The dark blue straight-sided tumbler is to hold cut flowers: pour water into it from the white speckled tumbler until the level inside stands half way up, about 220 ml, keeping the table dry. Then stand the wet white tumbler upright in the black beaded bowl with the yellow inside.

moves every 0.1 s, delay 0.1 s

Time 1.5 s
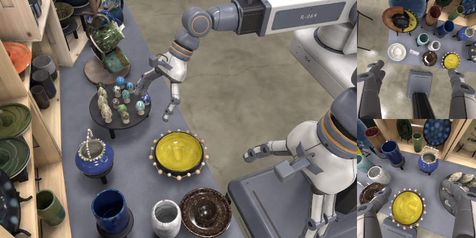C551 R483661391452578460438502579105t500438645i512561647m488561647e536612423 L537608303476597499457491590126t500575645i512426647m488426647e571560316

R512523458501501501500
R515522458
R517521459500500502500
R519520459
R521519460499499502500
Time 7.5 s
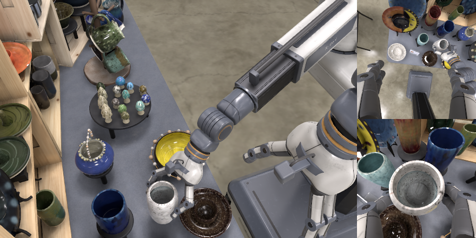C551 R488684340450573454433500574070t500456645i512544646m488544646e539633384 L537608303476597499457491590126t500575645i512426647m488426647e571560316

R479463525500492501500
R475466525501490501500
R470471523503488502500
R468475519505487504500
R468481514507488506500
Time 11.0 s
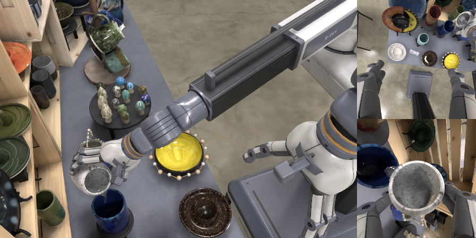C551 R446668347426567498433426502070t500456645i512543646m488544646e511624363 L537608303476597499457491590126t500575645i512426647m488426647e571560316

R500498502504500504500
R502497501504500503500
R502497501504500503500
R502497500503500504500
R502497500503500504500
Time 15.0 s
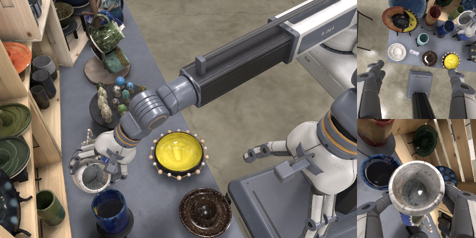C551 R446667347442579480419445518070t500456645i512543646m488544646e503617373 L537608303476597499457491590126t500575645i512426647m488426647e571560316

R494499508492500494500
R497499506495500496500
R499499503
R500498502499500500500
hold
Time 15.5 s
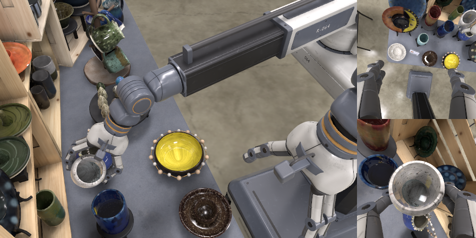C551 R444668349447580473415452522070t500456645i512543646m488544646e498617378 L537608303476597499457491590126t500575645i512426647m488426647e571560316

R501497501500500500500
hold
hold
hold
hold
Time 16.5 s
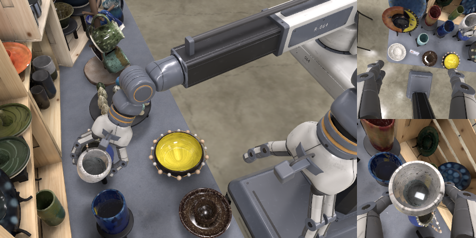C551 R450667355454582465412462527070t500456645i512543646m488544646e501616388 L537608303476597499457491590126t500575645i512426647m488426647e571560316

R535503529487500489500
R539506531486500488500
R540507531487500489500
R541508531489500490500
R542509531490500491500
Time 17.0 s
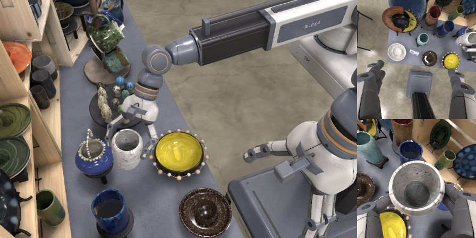C551 R471671371470578446407487533070t500456645i512544646m488544646e513621412 L537608303476597499457491590126t500575645i512426647m488426647e571560316

R542511531492500492500
R542511530494499494500
R541512529496499497500
R539513527
R534514524
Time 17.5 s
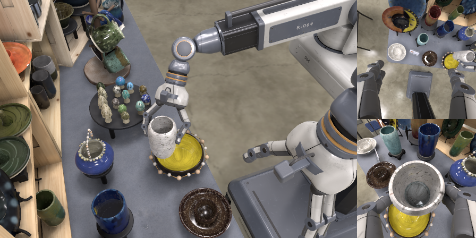C551 R493679386477574437406499533070t500456645i512544646m488544646e531628429 L537608303476597499457491590126t500575645i512426647m488426647e570560316

R528515519
R518513512
R509509507
R503504503
R501500501
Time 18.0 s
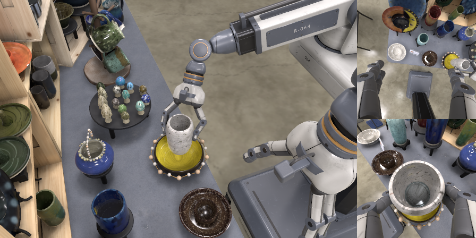C551 R501686392477575438406499533070t500456645i512544646m488544646e539633434 L537608303476597499457491590126t500575645i512426647m488426647e570560316

R501498500
hold
hold
hold
R501504500
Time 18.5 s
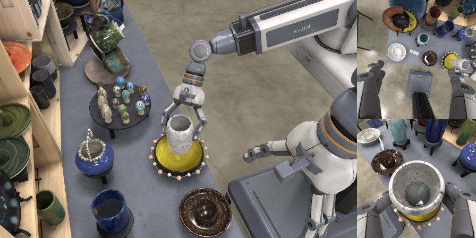C551 R501686392477575438406499533070t500456645i512544646m488544646e539633434 L537608303476597499457491590126t500575645i512426647m488426647e570560316

R501511500
R501517500
R500520501
R500521501
R501520501
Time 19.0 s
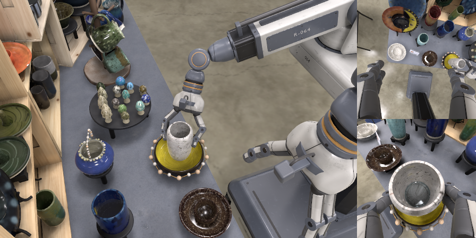C551 R501696392477575438406499533070t500456645i512544646m488544646e538641434 L537608303476597499457491590126t500575645i512426647m488426647e570560316

R501517500
R501513500
R501509501
R501505501
hold
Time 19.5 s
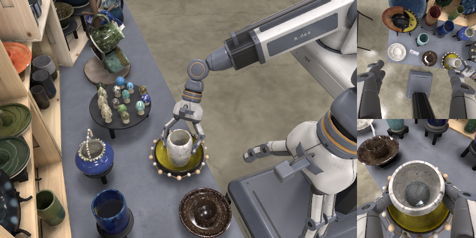C551 R501704392477575438406499533070t500456645i512544646m488544646e538648434 L537608303476597499457491590126t500575645i512426647m488426647e570560316

hold
hold
hold
hold
R501499501
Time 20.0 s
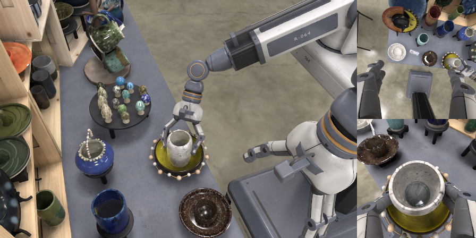C551 R501704392477575438406499533070t500456645i512544646m488544646e538648434 L537608303476597499457491590126t500575645i512426647m488426647e570560316

R501500501
R501498501
hold
R501498500
hold
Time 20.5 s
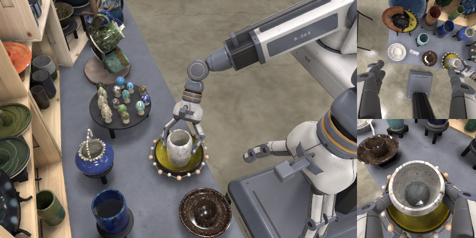C551 R501704392477575438406499533070t500456645i512544646m488544646e538648434 L537608303476597499457491590126t500575645i512426647m488426647e570560316

hold
hold
Rt500535492i500471495m500470495
R501499500t500517498i500486499m500486499
Rt500499500i500500501m500500501
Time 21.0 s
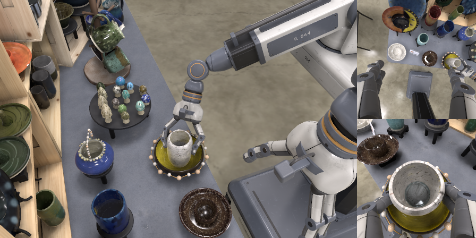C551 R501704392477575438406499533071t500456645i512544646m488544646e538648434 L537608303476597499457491590126t500575645i512426647m488426647e570560316

Rt500498500i500501500m500501500
Rt500497500i500502500m500502500
Rt500497500i500503500m500503500
Rt500492500i500508500m500508500
Rt500489500i500511500m500511500
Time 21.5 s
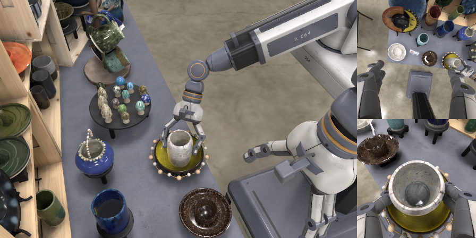C551 R501704392477575438406499533081t500451645i512549647m488549647e538648434 L537608303476597499457491590126t500575645i512426647m488426647e571560316

Ri500508500m500508500
Rt500496500
hold
hold
hold
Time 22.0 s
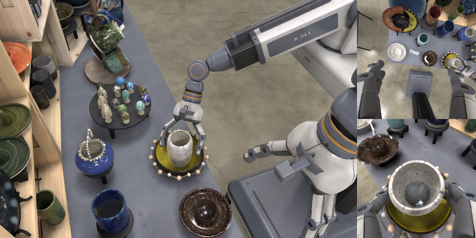C551 R501704392477575438406499533096t500443645i512556647m488556647e538648434 L537608303476597499457491590126t500575645i512426647m488426647e571560316

R501496502
R502491504
R502483507
R502476510
R501469512
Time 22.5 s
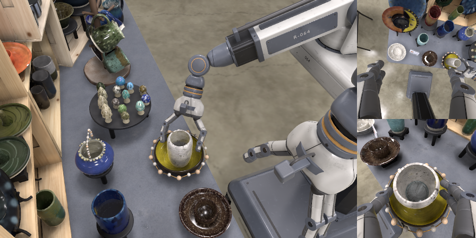C551 R502697394477575438406499533096t500443645i512556647m488556647e539643436 L537608303476597499457491590126t500575645i512426647m488426647e570560316

R500465512
R498462512
R497462511
R495464510
R494467508
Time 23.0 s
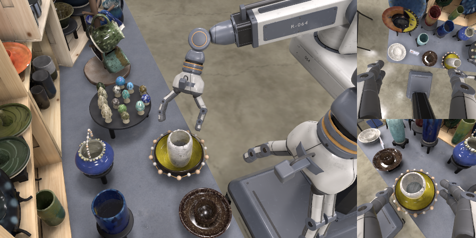C551 R500678401477575438406499533096t500443645i512556647m488556647e539627441 L537608303476597499457491590126t500575645i512426647m488426647e571560316

R495474506
R496482504
R498490502
hold
hold
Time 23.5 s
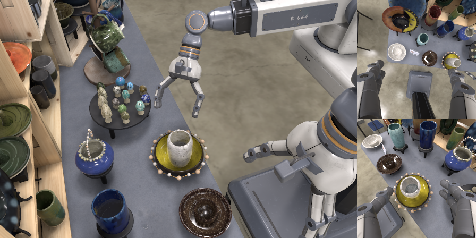C551 R498670403477575438406499533096t500443645i512556647m488556647e537621442 L537608303476597499457491590126t500575645i512426647m488426647e570560316

hold
hold
hold
R501499499
hold
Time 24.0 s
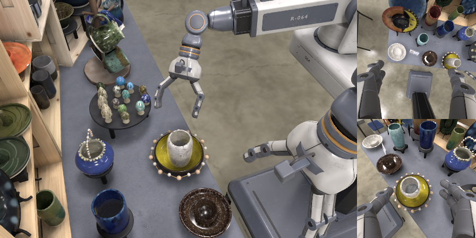C551 R498670402477575438406499533096t500443645i512556647m488556647e537621442 L537608303476597499457491590126t500575645i512426647m488426647e570560316

hold
hold
hold
hold
hold
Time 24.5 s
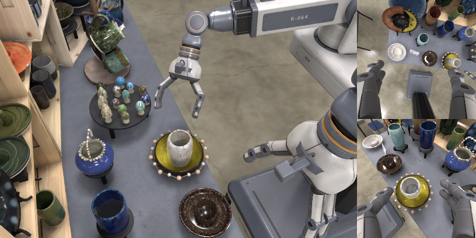C551 R498670402477575438406499533096t500443645i512556647m488556647e537621442 L537608303476597499457491590126t500575645i512426647m488426647e570560316

hold
hold
hold
hold
hold
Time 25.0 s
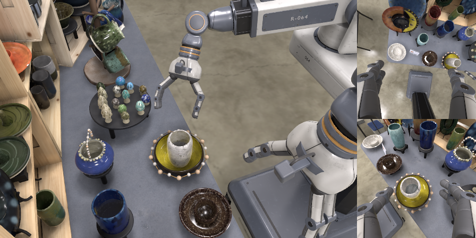C551 R498670402477575438406499533096t500443645i512556647m488556647e537621442 L537608303476597499457491590126t500575645i512426647m488426647e570560316

hold
hold
hold
hold
hold
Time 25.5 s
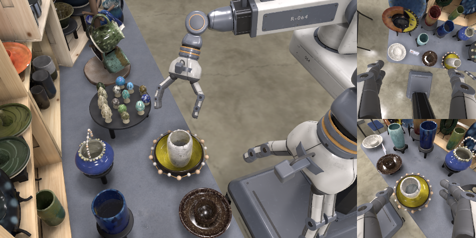C551 R498670402477575438406499533096t500443645i512556647m488556647e537621442 L537608303476597499457491590126t500575645i512426647m488426647e570560316

done
